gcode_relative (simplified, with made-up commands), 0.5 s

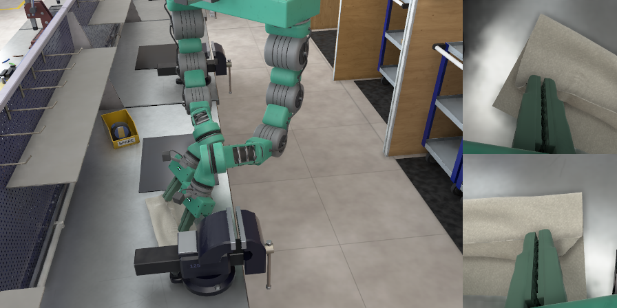R 514 162 24, 66 -21 -73, -30 -95 1, 2. L 577 307 20, 48 -13 -87, -25 -97 1, 2. Base. Camera 1151 1065 922, -60 -57 -56, -67 74 -4

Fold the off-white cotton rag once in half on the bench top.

T1 G91 G1 X-8.7 Y2.6 Z3.4 A0.0 B0.0 C0.0 S29.8
T2 G91 G1 X-6.2 Y3.2 Z3.6 A0.0 B0.0 C0.0 S30.4
